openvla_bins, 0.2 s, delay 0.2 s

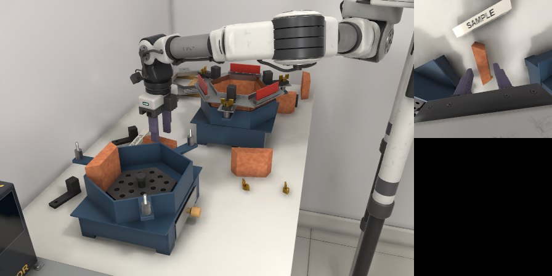R -121 -14 1018, 0 87 50, 46 -44 77, 46. Base. Camera 1369, 0 -87 -50

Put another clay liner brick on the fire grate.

129 136 133 128 128 128 106 128 128 128
